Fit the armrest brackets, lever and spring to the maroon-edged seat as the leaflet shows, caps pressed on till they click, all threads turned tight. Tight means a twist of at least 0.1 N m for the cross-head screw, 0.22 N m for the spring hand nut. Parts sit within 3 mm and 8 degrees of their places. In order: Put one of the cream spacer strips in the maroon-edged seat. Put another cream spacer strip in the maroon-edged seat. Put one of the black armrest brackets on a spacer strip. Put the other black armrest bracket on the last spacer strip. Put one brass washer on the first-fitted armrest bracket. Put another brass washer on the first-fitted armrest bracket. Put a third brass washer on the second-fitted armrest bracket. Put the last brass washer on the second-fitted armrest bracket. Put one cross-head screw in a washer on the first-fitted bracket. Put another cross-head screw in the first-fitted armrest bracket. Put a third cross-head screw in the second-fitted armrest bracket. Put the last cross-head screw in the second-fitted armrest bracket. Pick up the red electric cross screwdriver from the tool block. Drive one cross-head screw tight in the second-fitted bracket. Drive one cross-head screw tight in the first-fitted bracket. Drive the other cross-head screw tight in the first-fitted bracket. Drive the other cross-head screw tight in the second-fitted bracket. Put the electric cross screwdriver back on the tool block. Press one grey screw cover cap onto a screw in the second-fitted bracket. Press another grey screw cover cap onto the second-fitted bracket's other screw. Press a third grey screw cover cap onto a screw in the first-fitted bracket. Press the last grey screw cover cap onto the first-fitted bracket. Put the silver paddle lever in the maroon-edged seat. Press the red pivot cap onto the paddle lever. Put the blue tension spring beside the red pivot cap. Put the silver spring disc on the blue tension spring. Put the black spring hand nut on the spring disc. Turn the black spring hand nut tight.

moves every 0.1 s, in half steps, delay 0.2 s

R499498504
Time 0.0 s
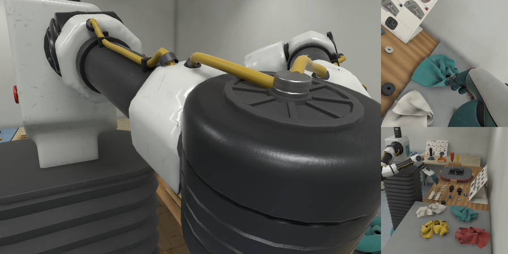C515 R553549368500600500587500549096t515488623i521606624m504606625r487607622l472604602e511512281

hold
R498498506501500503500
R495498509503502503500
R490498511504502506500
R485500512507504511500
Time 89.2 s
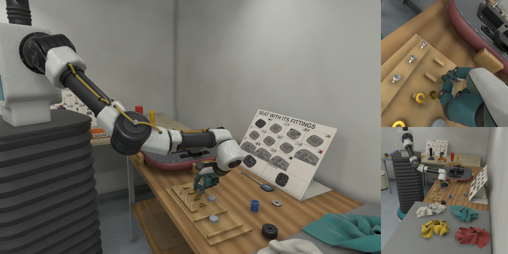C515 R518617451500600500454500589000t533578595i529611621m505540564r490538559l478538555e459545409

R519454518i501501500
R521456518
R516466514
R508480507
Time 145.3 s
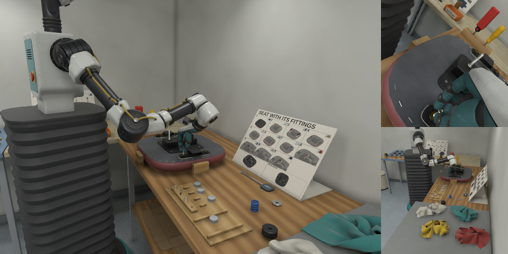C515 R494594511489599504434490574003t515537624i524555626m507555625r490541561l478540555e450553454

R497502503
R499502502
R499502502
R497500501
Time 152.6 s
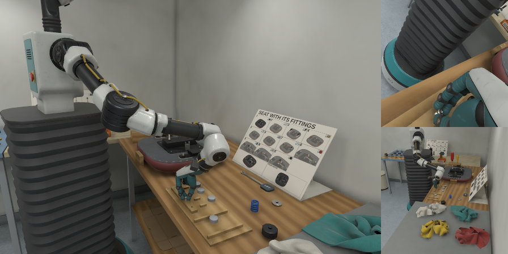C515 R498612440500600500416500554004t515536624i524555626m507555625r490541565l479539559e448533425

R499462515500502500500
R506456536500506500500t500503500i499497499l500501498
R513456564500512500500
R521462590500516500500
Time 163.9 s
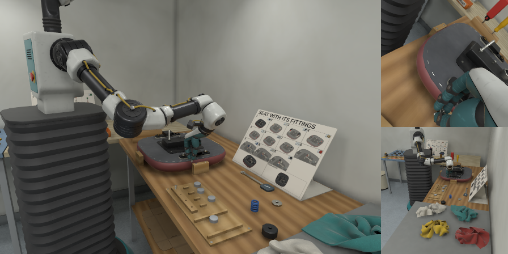C515 R505592495500600500438500579002t515538625i524553625m506557625r490541561l479539556e452544442

R478466607
R471470604500504500500
R470474606500506500500
R470474606
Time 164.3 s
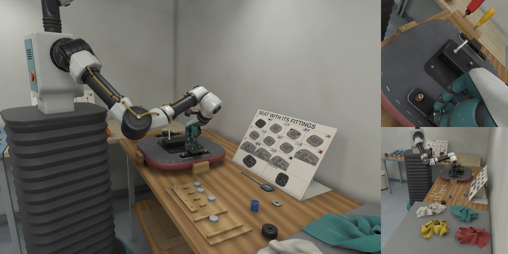C515 R502586516500600500443500582002t515538625i524553625m506557625r490541561l479539556e453552458

R470478608501504498500
R469486610501504498500t499505498i500499500l500501499
R470494608500506500500
R470498608500506500500
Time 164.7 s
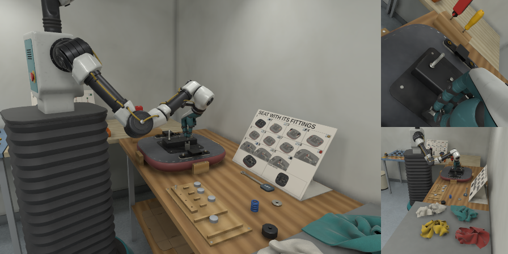C515 R497583538500600500446500584002t515538625i524553626m506557625r490541561l478540556e449557480

R470502608
R470504608501504498500
R470510608501506498500
R470514606
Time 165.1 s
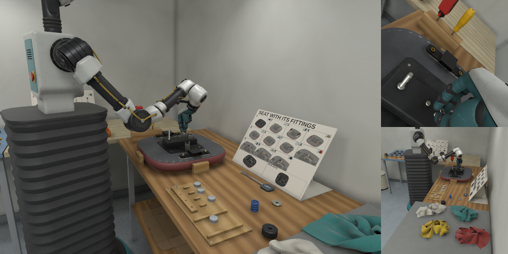C515 R491584561500600500449500586002t515539624i524553626m506557625r490541561l478540555e443557502

R470518608501504498500
R470518608501504498500
R471520604501506498500
R472518601
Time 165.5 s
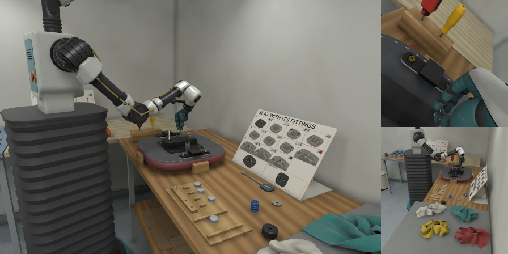C515 R486588583500600499452500587002t515539624i524553626m506557625r490541561l478540555e437551519

R476518585501504498500
R483516558
R491512531
R495504513503502499500
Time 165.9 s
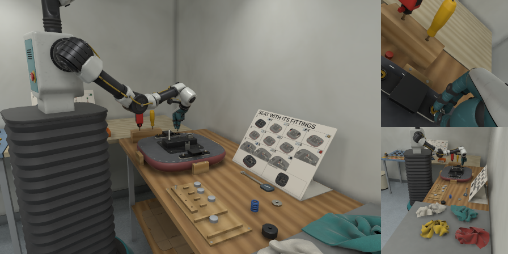C515 R482592600500600499454501589002t515539624i524553626m506557625r490541561l478540555e436542530

hold
hold
hold
hold
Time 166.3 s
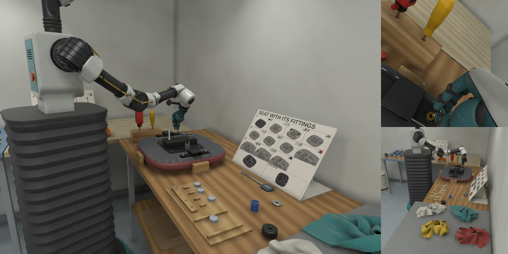C515 R481593602501600500454500589002t515539624i524553626m506557625r490541561l478540555e435542530

R496498499
R497498497
hold
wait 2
R498498499501500503500
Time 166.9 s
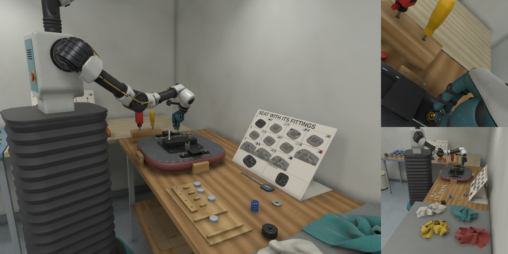C515 R481593601500600500454500589002t515539624i524553626m506557625r490541561l478540555e435542530

R499498497502500505500
R499500496504500508500
R498500495505500508500
R498500495505500508500t499504499i499498499
